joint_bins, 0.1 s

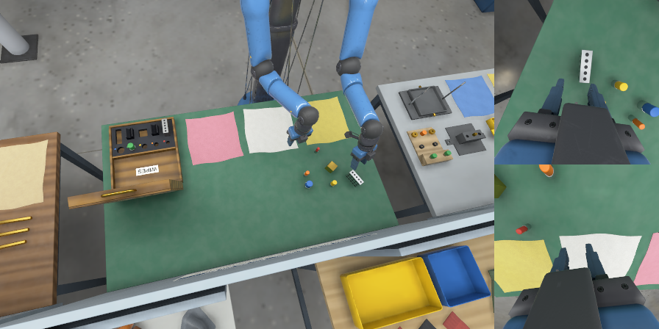R joints -20 16 93 0 -109 13, 499 -61 112, 0 0 -100, 13 -99 0, 35. L joints -4 25 76 -8 -83 23, 653 210 103, 32 12 -94, 33 -94 -1, 48. Torso joints 801. Base. Camera 933 -444 1166, -32 13 -94, 19 98 7

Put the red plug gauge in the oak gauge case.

128 128 128 128 128 128 95 128 137 109 126 137 136 130 128 128 128 128
